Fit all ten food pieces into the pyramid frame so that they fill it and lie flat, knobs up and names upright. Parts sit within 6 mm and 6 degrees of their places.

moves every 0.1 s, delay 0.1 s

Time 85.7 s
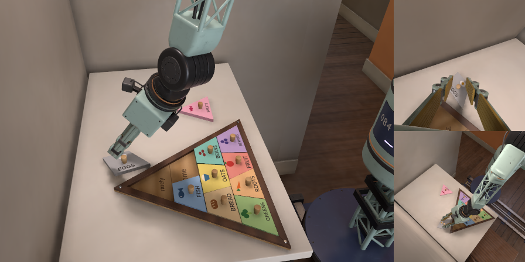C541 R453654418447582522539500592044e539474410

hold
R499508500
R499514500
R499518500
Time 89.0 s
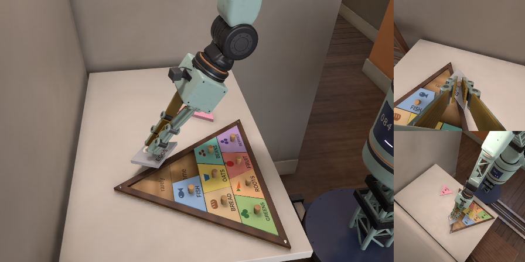C541 R477650415445581480463498593014e542465433

R520500497498481499500
R520501498498482499500
R520502498498482499500
R520503498499481499500
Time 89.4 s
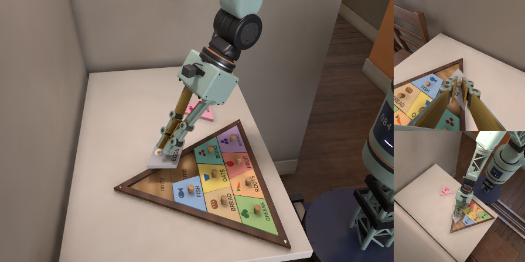C541 R486650414453581466440499580014e542464443

R519504499499481499500
R517506499499484499500
R514507499499487499500
R510509498499491499500
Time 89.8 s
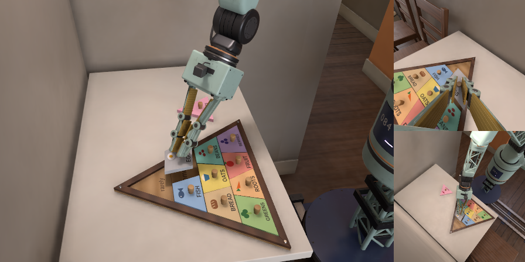C541 R494652414462582456423499564014e540466450

R505510499499494499500
R502507500
hold
hold
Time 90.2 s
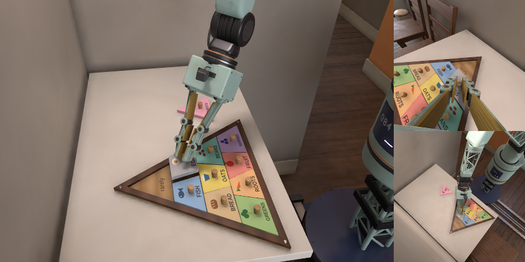C541 R495655413466581453420500560014e538469452

hold
R500504500
R500508500500501500500
R499510500
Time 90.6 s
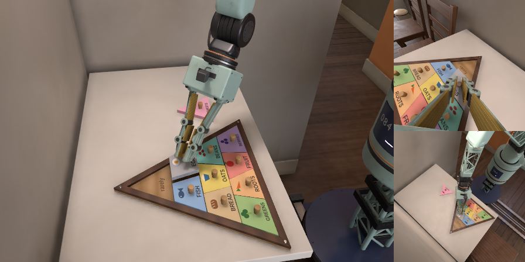C541 R495656413466582453420500560014e538469452

R500509500
R501508501
R501507501
hold
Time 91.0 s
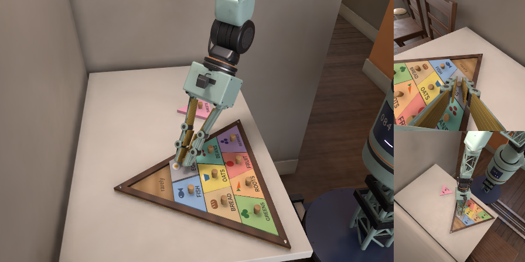C541 R495660414465581453420500560014e535473452

R500502500500500500529
hold
hold
hold
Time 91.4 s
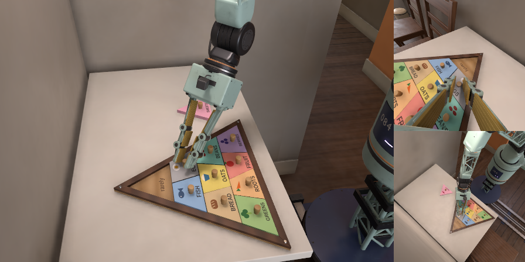C541 R495661414465581453420500560032e534474452

hold
hold
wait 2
R501491502500501500500
R501482507500503500500
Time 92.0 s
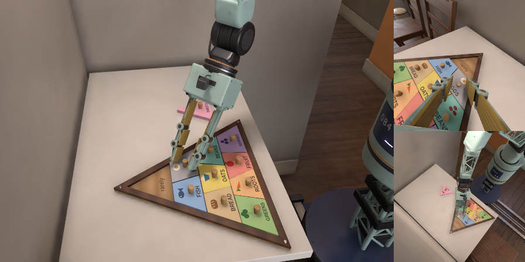C541 R495661414465581453420500560044e534474452

R504479520500508500500
R505485532500512500500
R506489541500516500500
R507493544501517499500
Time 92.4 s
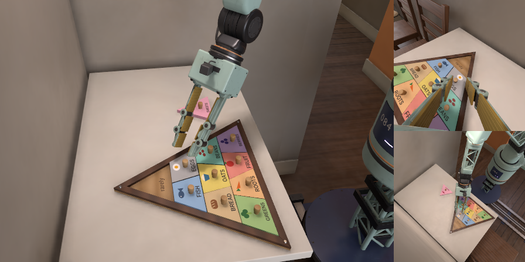C541 R497653422460581458427500569044e540467457

R507496544501518499500
R507497545501518500500
R507499545501518500500
R508500545501519499500
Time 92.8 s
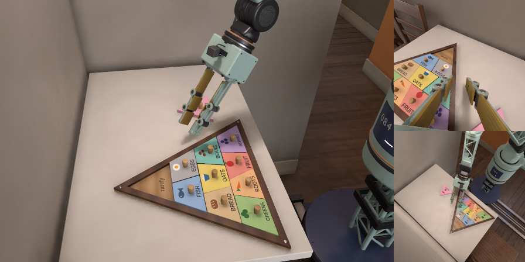C541 R500651441451581469448501585044e545464467

R507500545502519499500
R507500545502519499500
R507501545502519499500
R507502544502518499500
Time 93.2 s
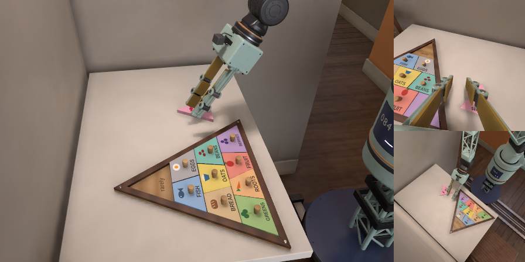C541 R503650461445582483473502596044e547463476

R506503540502516499500
R505504533502514499500
R504506523502511499500
R502508514502507500500
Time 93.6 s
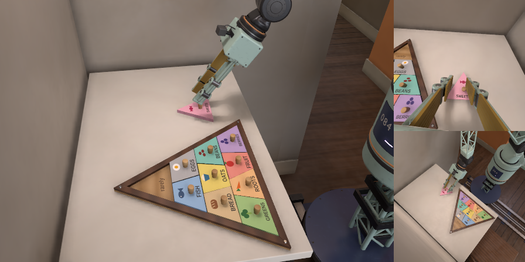C541 R505651478444582496496502600044e549464483

R500506506502504500500
hold
hold
R500500500
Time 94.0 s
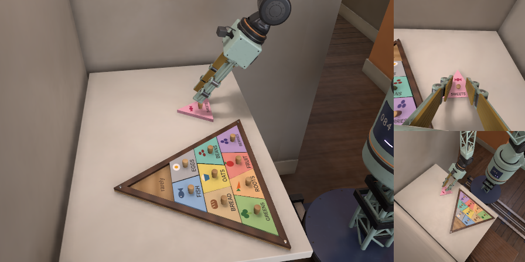C541 R506653482443582501502501600044e547466483

R500501500
R500507500
R500514500
R500518500
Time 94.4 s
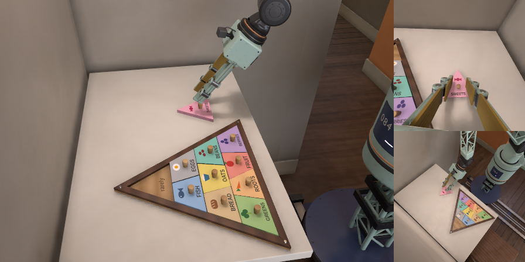C541 R506655482444583501502500600044e546467483

R500516500
R500512500
R500508500
R500504500
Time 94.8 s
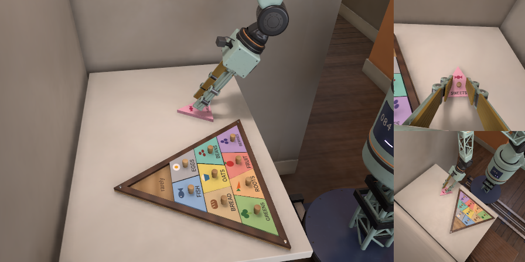C541 R506662482444583501502500600044e541474485

hold
hold
R500500500500500500460
R500500500500500500460
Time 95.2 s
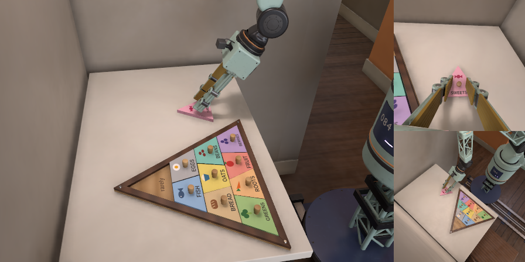C541 R506662482444583501503500600044e540475485

R500500500500500500460
R500500500500500500467
hold
hold
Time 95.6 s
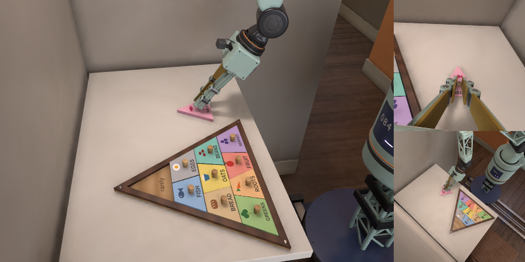C541 R506662482444583501503500600015e540475485

hold
hold
R500490499
R498480495
R494475482
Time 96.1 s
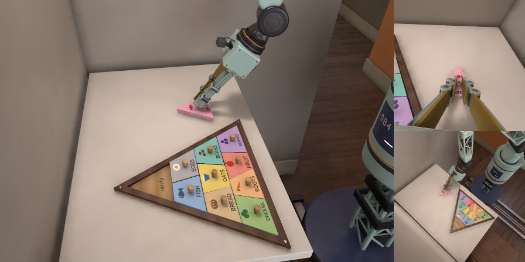C541 R506660482443582501503500600014e541474485

R489478469
R485483459
R484488453500499500500
R483493450
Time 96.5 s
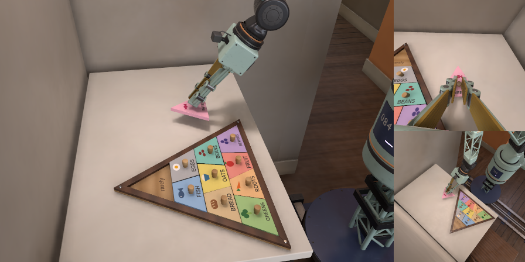C541 R500651464444583501502500600014e545462464

R483494451
R483496450500499501500
R482497451
R482498450499498501500
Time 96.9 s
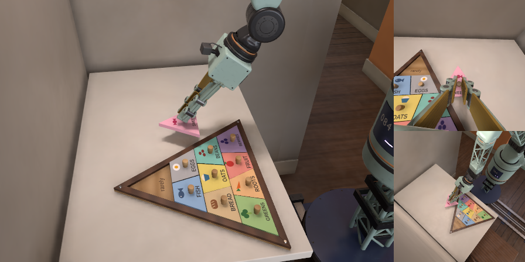C541 R494649445444583501502499600014e545461447

R483499450
R483500450
R483501451
R483502451
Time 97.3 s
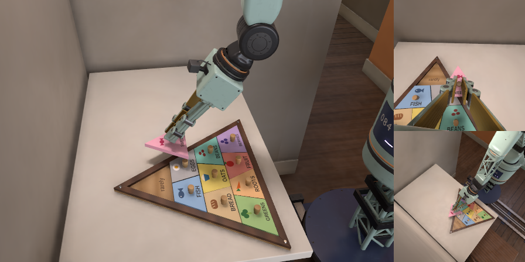C541 R486649423444583501501500600014e545461427

R483503451
R486506457
R488509466499498500500
R492512480
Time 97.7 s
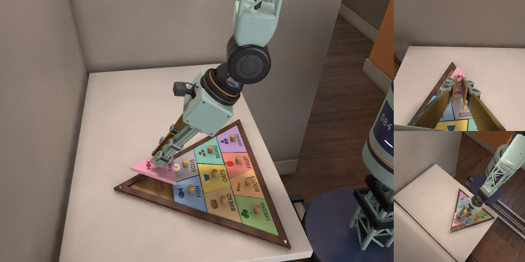C541 R480651403444583501501500600014e546464409

R496511491499499501500
R500507497
hold
R501500501
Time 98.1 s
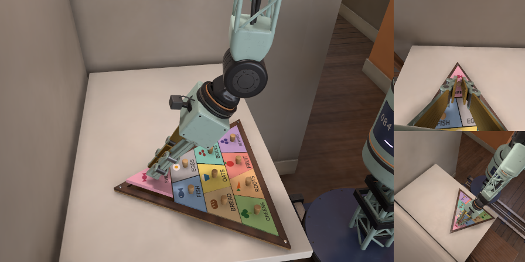C541 R478655399443582500500500600014e544469405

hold
hold
R500503500
R500507500
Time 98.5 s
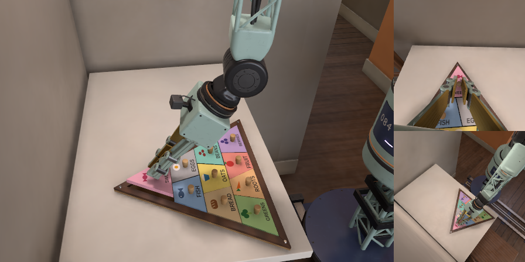C541 R478655399443582499499500600014e544469405

R500510500
R501510500
R501508500
R501506500
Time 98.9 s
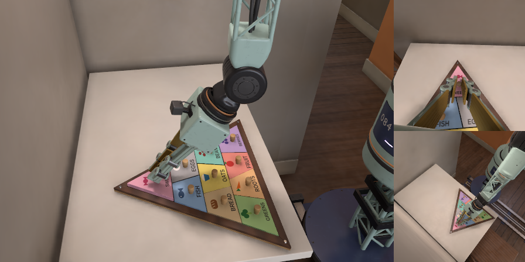C541 R478660399443582499499500600014e541472404

R501504500
R500502500500500500529
hold
hold
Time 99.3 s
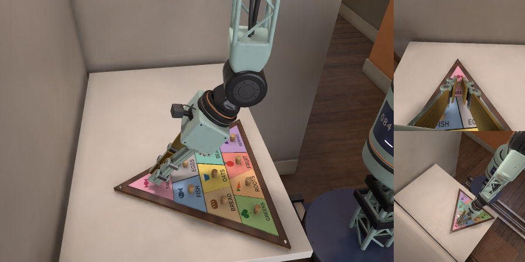C541 R478661399443582499500500600014e540474404

hold
hold
hold
hold
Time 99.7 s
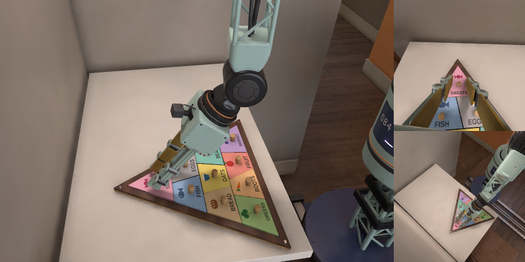C541 R478661399443582499500500600044e540474404

hold
R500491500
R500480500
R502469501500499500500
R504464501500497500540
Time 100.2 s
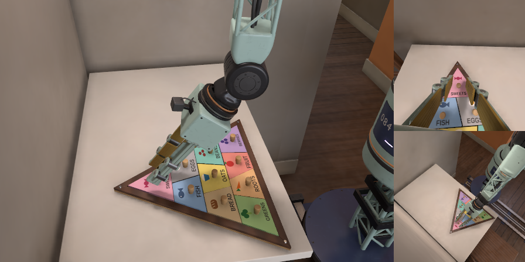C541 R479653399443582499499500600044e545467405

R508458502500495500540
R512456503500494500540
R517458504500493499540
R520461505500492499540
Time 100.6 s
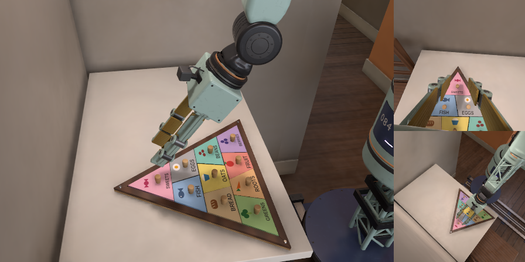C541 R484634400443582494490500599072e559450412

R522467505500492500540
R520473504500493500540
R515482503500494499540
R510490503500496499540
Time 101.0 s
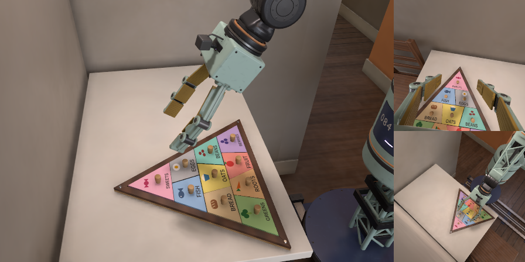C541 R492623402443582489480499598123e569441418

R504497501499498499540
R501500500499499499532
hold
R499500500500500500500
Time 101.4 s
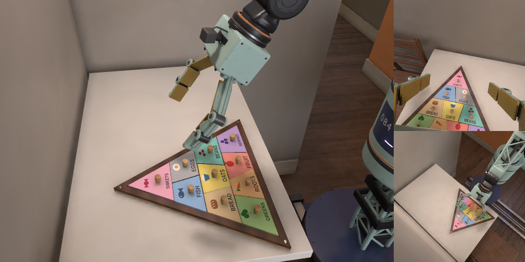C541 R494621402445582487477500597176e572438421

hold
R500500500
hold
hold
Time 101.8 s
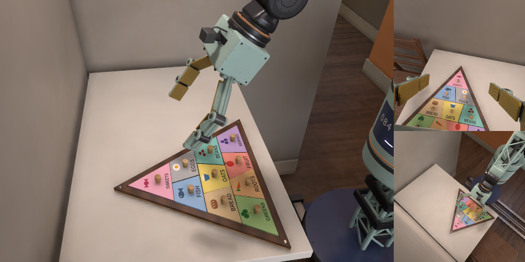C541 R494621402444582487478500597176e572438421

hold
hold
hold
hold
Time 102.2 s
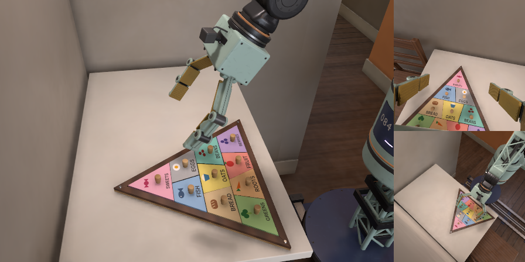C541 R494621402444582487478500597176e572438421

done
